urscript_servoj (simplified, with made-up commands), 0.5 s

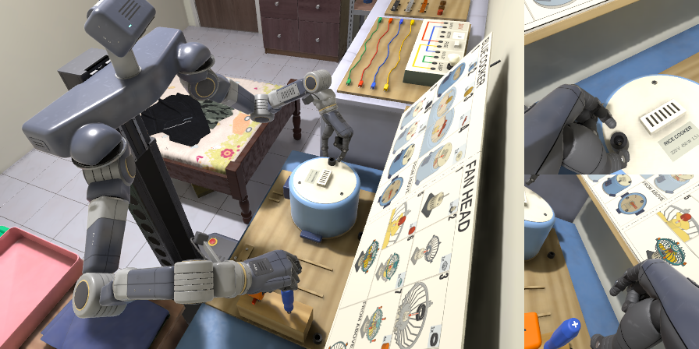R joints 58 69 -54 80 94 -76 -37, 566 -264 283, 18 23 -96, 62 73 29, 36, tips 15 11 125, 15 82 125, 6 44 74, -10 40 66, -22 39 60. L joints 54 48 -47 96 63 -86 12, 524 225 204, -8 -42 -91, -98 18 0, 18, tips 17 -24 124, 16 -70 126, 7 -45 64, -10 -43 57, -22 -41 51. Torso joints 592. Base. Camera 758 -603 1003, -37 60 -71, 90 42 -10
right: servoj([1.0126, 1.2109, -0.9412, 1.3981, 1.6430, -1.3319, -0.6492])
right: rq_move(159)
right: set_thumb([0.015, 0.011, 0.125])
right: set_index([0.015, 0.082, 0.125])
right: set_middle([0.006, 0.044, 0.074])
right: set_ring([-0.010, 0.040, 0.066])
right: set_little([-0.022, 0.039, 0.060])
left: servoj([0.9424, 0.8411, -0.8151, 1.6677, 1.0933, -1.4999, 0.2165])
left: rq_move(206)
left: set_thumb([0.017, -0.024, 0.124])
left: set_index([0.016, -0.070, 0.126])
left: set_middle([0.007, -0.045, 0.064])
left: set_ring([-0.010, -0.043, 0.057])
left: set_little([-0.022, -0.041, 0.051])
set_torso([0.592])
set_base([0.000, 0.000, 0.0000])

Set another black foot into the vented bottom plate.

right: servoj([0.8821, 1.1771, -1.0069, 1.0916, 1.6270, -1.3197, -0.9373])
right: rq_move(188)
right: set_thumb([0.015, 0.020, 0.124])
right: set_index([0.015, 0.071, 0.125])
right: set_middle([0.006, 0.043, 0.072])
right: set_ring([-0.010, 0.040, 0.065])
right: set_little([-0.021, 0.039, 0.059])
left: servoj([1.1609, 0.7779, -0.7424, 1.8901, 1.2011, -1.5425, -0.0407])
left: rq_move(195)
left: set_thumb([0.016, -0.021, 0.124])
left: set_index([0.015, -0.073, 0.126])
left: set_middle([0.007, -0.044, 0.073])
left: set_ring([-0.010, -0.041, 0.064])
left: set_little([-0.022, -0.040, 0.058])
set_torso([0.591])
set_base([0.000, 0.000, 0.0001])
